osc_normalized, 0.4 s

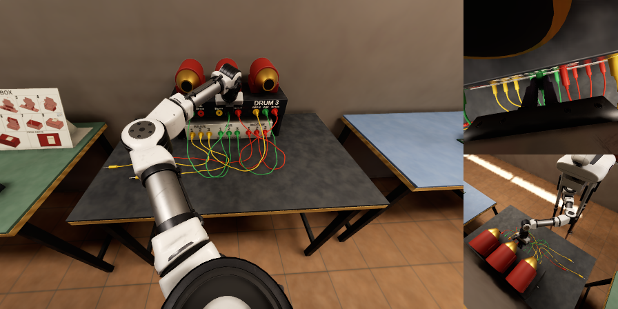R 952 -36 973, 45 0 -89, -1 -100 0, 13. Base. Head -4 44. Camera 253 -5 1373, 72 -5 -69, -6 -100 0

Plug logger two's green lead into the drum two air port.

[-0.007, 0.001, -0.003, 0.000, 0.000, 0.000, 0.52, 0.000, 0.000, 0.000, 0.000, 0.000]
